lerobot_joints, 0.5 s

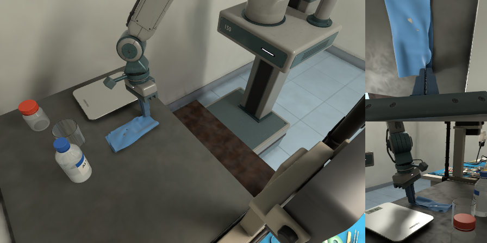R joints -12 57 -18 93 47 38 -41, 620 35 20, 5 20 -98, 7 -98 -20, 2. Torso joints 527. Camera 839 505 588, -40 -50 -77, -80 60 2
{"j1.pos": -11.5, "j2.pos": 57.0, "j3.pos": -17.9, "j4.pos": 93.1, "j5.pos": 46.8, "j6.pos": 37.6, "j7.pos": -41.1, "grip.pos": 2, "t1.pos": 526.6}

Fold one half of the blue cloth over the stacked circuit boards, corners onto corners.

{"j1.pos": -11.2, "j2.pos": 57.0, "j3.pos": -17.9, "j4.pos": 93.1, "j5.pos": 46.7, "j6.pos": 37.7, "j7.pos": -41.4, "grip.pos": 11, "t1.pos": 526.6}
